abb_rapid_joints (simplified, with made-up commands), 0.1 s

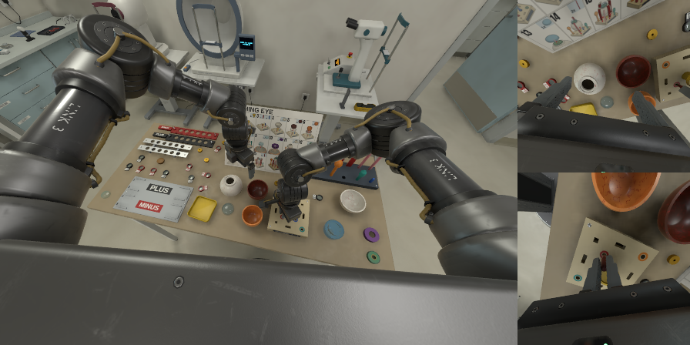R joints 80 6 -117 112 -67 -20 75, 360 -74 925, 0 0 -100, 88 48 0, 11. L joints 99 8 -127 95 -54 6 134, 515 105 1007, 0 0 -100, -67 -75 -1, 110. Torso joints 897. Base. Camera 120 5 1580, 54 4 -84, 7 -100 0
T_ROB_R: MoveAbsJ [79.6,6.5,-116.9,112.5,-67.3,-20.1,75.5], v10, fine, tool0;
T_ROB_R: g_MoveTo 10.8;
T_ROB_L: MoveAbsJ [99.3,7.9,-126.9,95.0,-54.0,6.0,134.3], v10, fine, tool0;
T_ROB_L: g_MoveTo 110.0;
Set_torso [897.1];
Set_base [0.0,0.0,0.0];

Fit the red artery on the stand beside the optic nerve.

T_ROB_R: MoveAbsJ [78.8,6.3,-117.2,111.6,-67.0,-20.7,74.8], v40, fine, tool0;
T_ROB_R: g_MoveTo 6.9;
T_ROB_L: MoveAbsJ [99.3,7.8,-126.9,94.9,-54.0,6.0,134.3], v10, fine, tool0;
